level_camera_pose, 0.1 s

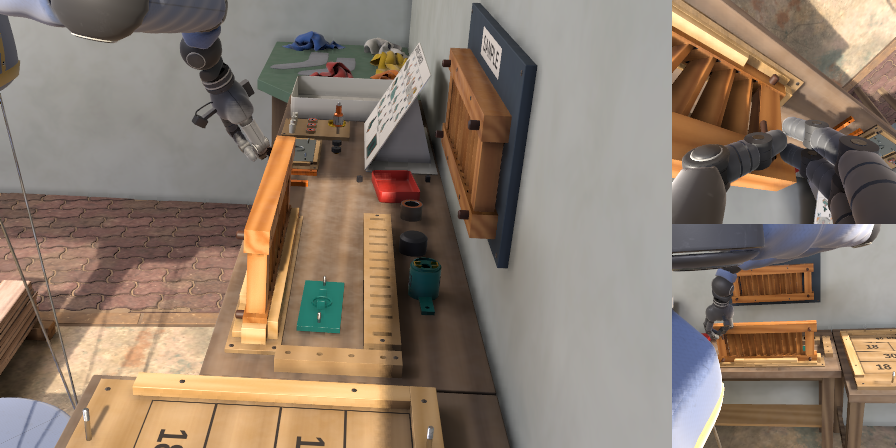R -140 531 1542, 37 86 37, -54 -13 83, 0, tips 0 -8 174, 15 7 177, -15 7 177. Base. Camera 698, 2 41 91, 100 -4 0
R465633635537586537446487583000t500500500i500500500m500500500 B500500500

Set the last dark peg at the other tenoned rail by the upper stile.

R465633635542585531444498583000t500504499i500496498m500496498
